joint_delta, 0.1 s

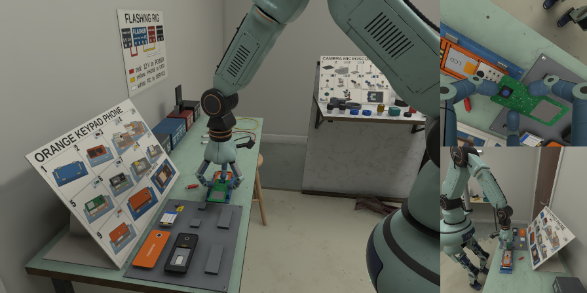R joints 8 32 107 -1 32 -111, 458 -73 53, 0 -3 -100, -24 97 -3, 44, tips 0 -30 133, 26 14 133, -26 14 133. Torso joints 273. Base. Camera 171 577 496, 37 -83 -41, -91 -40 -1

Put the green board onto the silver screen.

R545521453498520457485t500501500i497499499m503499499 B500500500
